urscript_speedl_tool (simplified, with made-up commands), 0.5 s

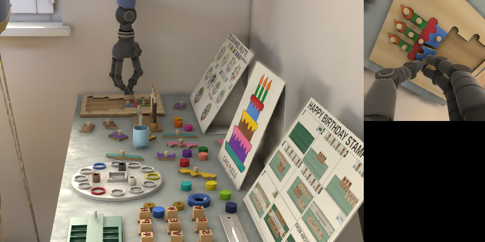R -194 578 2179, 0 100 0, -80 0 -60, 1, tips 0 -14 176, 15 12 179, -15 8 177. Camera 648, 1 31 95, 100 -2 0

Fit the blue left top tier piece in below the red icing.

speedl(in_tool([0.003, 0.011, 0.023, -0.02, 0.00, 0.00]), a=5)
rq_move(255)
set_thumb([0.000, 0.000, 0.000])
set_index([0.000, 0.000, 0.000])
set_middle([0.000, 0.000, 0.000])
